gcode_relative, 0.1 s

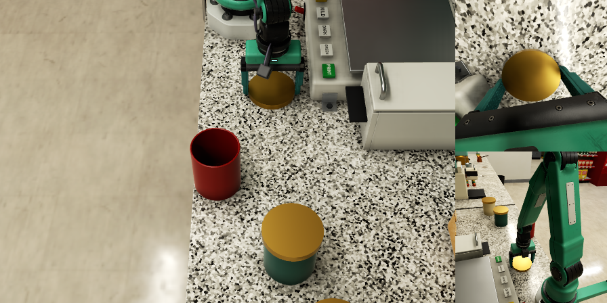R 250 67 14, 0 0 -100, 0 -100 0, 101. Camera 1159 23 989, -60 -4 -80, -2 100 -3

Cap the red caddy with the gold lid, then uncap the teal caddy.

G91 G1 X-0.2 Y0.0 Z7.8 A0.0 B0.0 C0.0 S88.0
